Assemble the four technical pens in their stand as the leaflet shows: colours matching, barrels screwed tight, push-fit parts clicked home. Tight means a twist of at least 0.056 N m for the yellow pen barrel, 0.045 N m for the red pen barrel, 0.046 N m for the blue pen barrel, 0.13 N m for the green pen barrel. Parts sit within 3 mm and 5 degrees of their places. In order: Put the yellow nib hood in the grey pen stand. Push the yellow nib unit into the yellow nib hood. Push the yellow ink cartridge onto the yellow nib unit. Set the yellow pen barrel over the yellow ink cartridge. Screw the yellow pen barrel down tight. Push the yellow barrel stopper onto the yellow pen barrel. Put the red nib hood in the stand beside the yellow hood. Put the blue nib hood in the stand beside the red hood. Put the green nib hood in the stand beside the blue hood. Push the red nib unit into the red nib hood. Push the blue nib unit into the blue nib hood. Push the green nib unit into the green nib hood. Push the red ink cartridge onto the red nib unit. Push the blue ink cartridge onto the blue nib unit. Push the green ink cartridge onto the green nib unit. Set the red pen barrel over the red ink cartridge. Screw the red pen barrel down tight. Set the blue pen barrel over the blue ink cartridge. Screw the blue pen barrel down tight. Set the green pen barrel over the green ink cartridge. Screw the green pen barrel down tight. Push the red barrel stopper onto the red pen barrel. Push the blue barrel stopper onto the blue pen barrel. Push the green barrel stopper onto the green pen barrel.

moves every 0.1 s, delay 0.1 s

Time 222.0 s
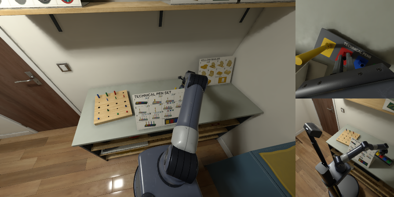C549 R582680421492599507566500575012e562583346 E491549

R500500498
R500497498
R500495498
R500494499
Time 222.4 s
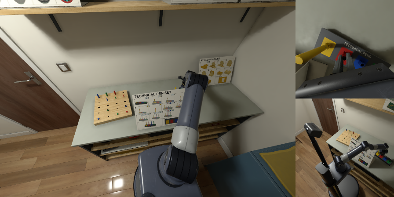C549 R582680420492599507566500575012e562582345 E491549

hold
hold
hold
R500501499
R500503499
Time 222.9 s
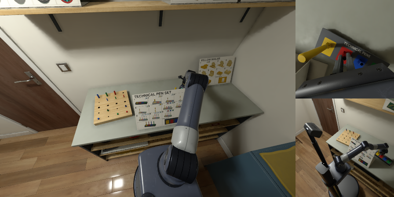C549 R582679420492599507566500575012e562581345 E491549

R499503499
R499502499500500500518
hold
hold
